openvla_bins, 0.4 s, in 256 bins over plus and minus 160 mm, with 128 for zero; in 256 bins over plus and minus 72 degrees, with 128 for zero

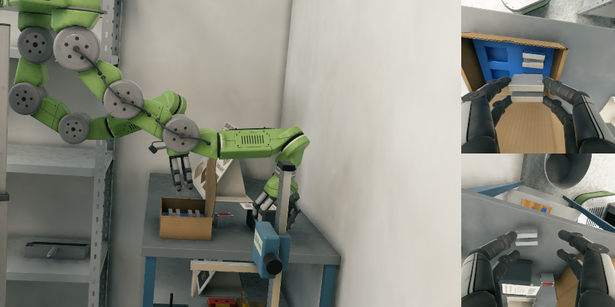R 123 199 1741, -18 91 37, -91 -1 -42, 66, tips 18 -41 147, 18 41 147, -18 41 147, -18 -41 147. L -156 93 1940, 12 98 19, -20 -16 97, 49, tips 19 14 147, 18 -51 147, -18 -51 147, -18 14 148. Base. Camera 537, 8 -98 -15

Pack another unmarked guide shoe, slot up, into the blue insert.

128 128 128 128 128 128 135 128 128 128 128 128 128 128 128 128 128 128 128 156 152 76 128 134 132 69 128 128 128 128 128 128 128 128 128 128 128 128 128 128 128
